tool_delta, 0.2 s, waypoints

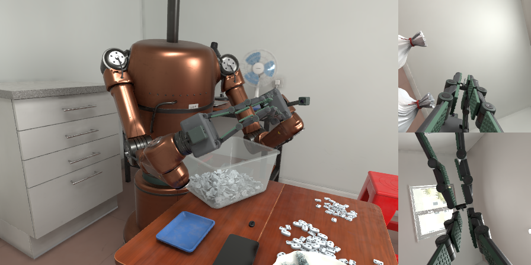R 138 84 560, 86 -49 -16, -42 -85 33, 13. L 166 84 596, -40 -16 -90, -44 -83 35, 17. Camera 1022, 1 25 97, 100 -2 0

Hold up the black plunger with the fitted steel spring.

R477500496500500500500 L500500500500500500493
